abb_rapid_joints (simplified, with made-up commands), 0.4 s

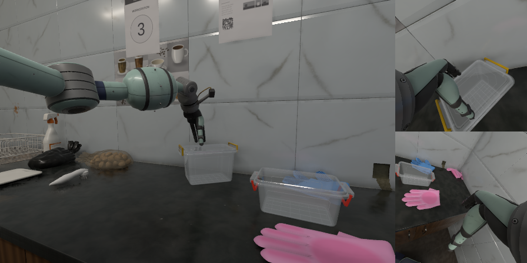R joints 120 9 -94 110 -99 87 -78, 446 77 1151, 0 0 -100, 100 0 0, 96, tips 15 -12 123, 21 106 124, 4 106 125, -13 107 122. L joints 68 68 -53 57 53 -68 55, 584 716 1014, 14 -11 -98, -44 -90 3, 96, tips 15 12 123, 21 -102 125, 4 -107 125, -12 -107 122. Torso joints 424. Camera 298 60 1117, 38 92 -9, 93 -38 -1
T_ROB_R: MoveAbsJ [120.4,8.9,-94.4,110.0,-98.8,87.4,-78.5], v10, fine, tool0;
T_ROB_R: g_MoveTo 96.0;
T_ROB_R: Set_thumb [14.9,-12.0,123.1];
T_ROB_R: Set_index [21.1,105.6,124.2];
T_ROB_R: Set_middle [3.9,106.3,125.3];
T_ROB_R: Set_ring [-12.6,106.7,121.6];
T_ROB_L: MoveAbsJ [67.8,68.1,-53.4,56.8,53.0,-68.5,55.2], v10, fine, tool0;
T_ROB_L: g_MoveTo 96.0;
T_ROB_L: Set_thumb [15.0,11.6,122.9];
T_ROB_L: Set_index [20.6,-102.2,125.3];
T_ROB_L: Set_middle [3.8,-106.8,125.4];
T_ROB_L: Set_ring [-12.2,-106.5,122.0];
Set_torso [424.1];

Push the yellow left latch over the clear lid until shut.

T_ROB_R: MoveAbsJ [120.4,8.6,-94.5,109.7,-98.8,87.4,-78.6], v10, fine, tool0;
T_ROB_L: MoveAbsJ [68.2,64.2,-52.8,53.3,47.4,-72.5,71.9], v40, fine, tool0;
T_ROB_L: Set_thumb [15.0,11.7,122.9];
T_ROB_L: Set_index [20.9,-106.4,123.5];
T_ROB_L: Set_middle [4.0,-107.1,125.4];
